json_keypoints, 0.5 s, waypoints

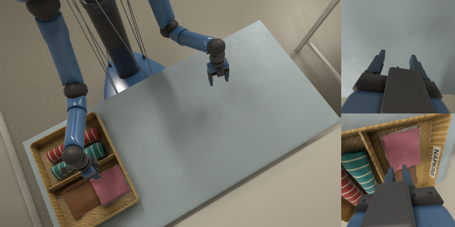R 656 -391 126, 25 0 -97, 97 0 25, 23. L 529 341 104, 31 0 -95, -24 -97 -8, 70. Base. Camera 938 -102 1318, -29 11 -95, 48 88 -4
{"right": {"points": [626.3, -390.1, 241.8, 634.9, -390.7, 120.2, 676.9, -390.5, 130.9]}, "left": {"points": [492.4, 340.7, 218.1, 518.6, 297.2, 100.5, 540.3, 384.0, 107.4]}, "base": [0.0, 0.0, 0.000]}

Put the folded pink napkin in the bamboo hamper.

{"right": {"points": [613.9, -423.9, 302.8, 614.1, -424.1, 175.0, 696.6, -423.9, 205.3]}, "base": [-0.1, 0.0, 0.000]}
